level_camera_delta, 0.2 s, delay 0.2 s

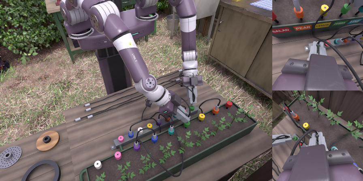R 163 555 391, 69 69 -20, -27 -1 -96, 11. L 238 622 535, 4 73 -68, -100 -1 -7, 11. Base. Camera 706, -5 70 71, 100 6 0

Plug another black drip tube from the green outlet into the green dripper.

R500505499500500500489 L500504500500500500489 B500500500
